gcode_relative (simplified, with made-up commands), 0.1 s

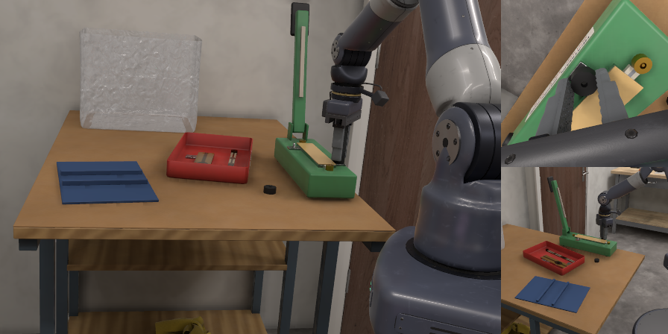R 333 -403 83, 0 0 -100, 10 99 0, 25. Base. Camera 93 932 402, 30 -92 -26, -94 -33 8

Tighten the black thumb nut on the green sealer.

G91 G1 X0.0 Y-0.1 Z0.0 A0.3 B0.1 C-13.1 S0.0
